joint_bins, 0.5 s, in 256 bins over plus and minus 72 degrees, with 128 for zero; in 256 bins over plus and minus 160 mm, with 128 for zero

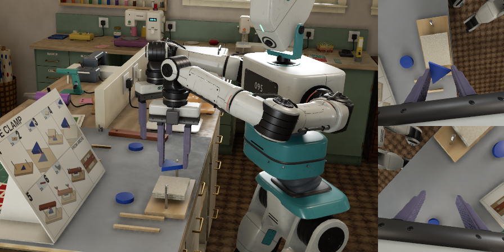R joints 99 35 -81 103 -79 102 -29, 430 -133 150, 0 1 -100, 99 16 0, 80. L joints 101 31 -83 93 -80 103 -56, 470 136 165, 1 1 -100, -87 49 0, 53. Torso joints 356. Base. Camera 923 1342 732, -36 -87 -34, -93 37 3

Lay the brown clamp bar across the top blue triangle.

124 164 130 141 126 129 71 136 125 122 127 133 127 124 139 93 128 128 128 128
